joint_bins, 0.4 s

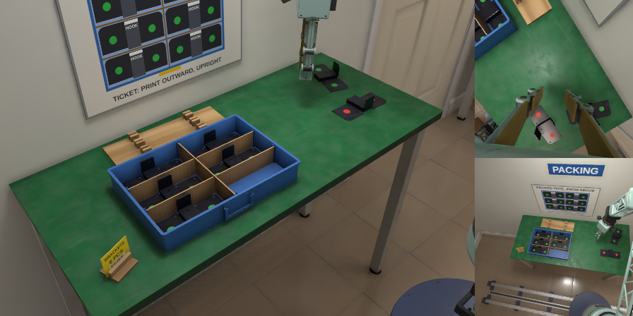R joints -5 40 117 3 24 -46, 703 64 120, -1 2 -100, 74 -67 -2, 60. Torso joints 154. Camera -104 962 758, 60 -48 -63, -63 -78 -1

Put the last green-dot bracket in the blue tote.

154 134 114 127 136 59 87 128
